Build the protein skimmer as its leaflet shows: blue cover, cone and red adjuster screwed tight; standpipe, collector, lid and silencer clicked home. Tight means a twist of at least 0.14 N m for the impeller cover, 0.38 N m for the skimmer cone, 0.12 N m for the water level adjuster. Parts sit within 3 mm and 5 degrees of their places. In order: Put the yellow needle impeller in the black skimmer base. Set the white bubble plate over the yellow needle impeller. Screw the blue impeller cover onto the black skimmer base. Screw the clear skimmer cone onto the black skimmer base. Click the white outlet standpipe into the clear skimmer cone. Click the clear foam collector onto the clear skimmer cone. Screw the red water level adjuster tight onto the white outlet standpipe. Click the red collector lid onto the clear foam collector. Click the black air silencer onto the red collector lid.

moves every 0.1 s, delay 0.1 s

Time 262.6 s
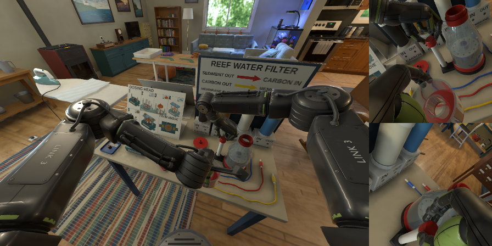C541 R545611352501600500599499485016t523532623i523559624m505567624r490543556l478542551e573539313 L521609307516599496475500403084t515501624i524402626m506402625r490457556l478458551e435550315 E500542

R499500501500508500500t495511497m500489497e501490498
R497500501500507501500t491507498i500497499m500493498
Ri500496500m500494498
Rt493506498i500495499m500493498
Ri500494499
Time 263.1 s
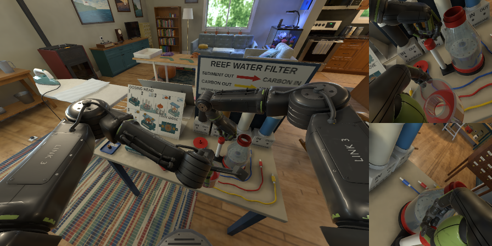C541 R545611352500600500597500476000t523544620i522555623m506561623r490543556l478542551e571538313 L521610307516599496475500403084t515501624i524402626m506402625r490457556l478458551e434550315 E500542

Rt495507498i500494498m500493498
Rt495506498m500493498
R498498502t494504499i499495499m500494498
R498493504t494503499i499496499m500495498
R498489504t494500501i500498500m500496499r500499501l500499501e507489496
R497489503t496493502i500504500m500502500r500498504l501497503
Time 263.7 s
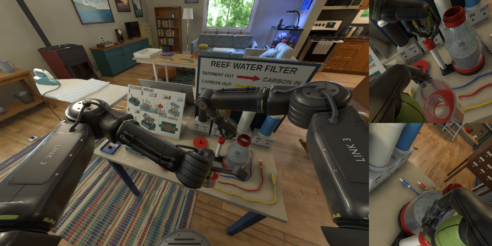C541 R545609352500600500597500476000t519544621i523554624m506558623r490543556l478542551e571537313 L521610307516599496475500403084t515501624i524402626m506402625r490457556l478458551e434550315 E500542

R498493502t497476503i501514501m500518502r500499506l501498507
Rt498474503i501520501m500521502r500498508l501498507
Ri501519501
hold
Rr500500502l500500502
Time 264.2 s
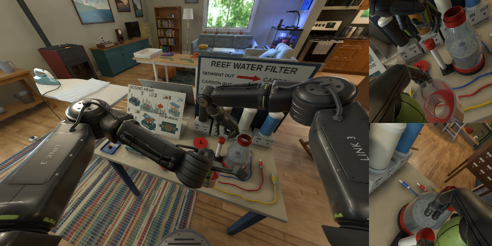C541 R545606353500600500597500477043t515518625i524575625m506577625r490540565l479539558e571534313 L521609307516599496475500403084t515501624i524402626m506402625r490457556l478458551e434550315 E500542

hold
hold
R499501501500499500500
R497501500500492500500
R496501498500484499500
R494501496500476499500
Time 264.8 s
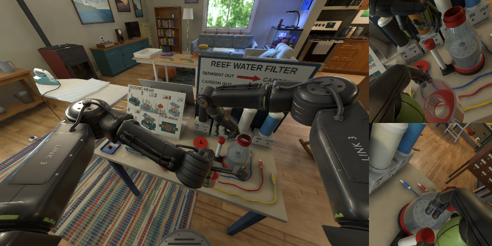C541 R545606352500600500598500482046t515516625i524577625m506577625r490540566l478539560e571534312 L521609307516599496475500403084t515501624i524402626m506402625r490457556l478458551e434550315 E500542

R493501495500470500500
R493501496500472500500
R495501497500479500500
R496501499500488500500e513493493
R498501501500495500500
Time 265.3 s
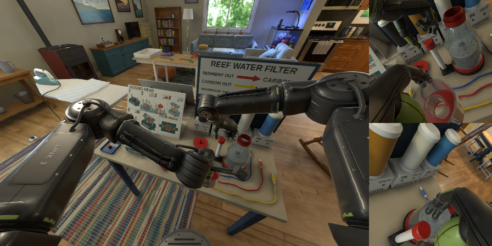C541 R542606349500600500596500528046t515516625i524577625m506577625r490540566l478539560e577531310 L521609307516599496475500403084t515501624i524402626m506402625r490457556l478458551e434550316 E500542

hold
hold
hold
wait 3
R500501501
hold
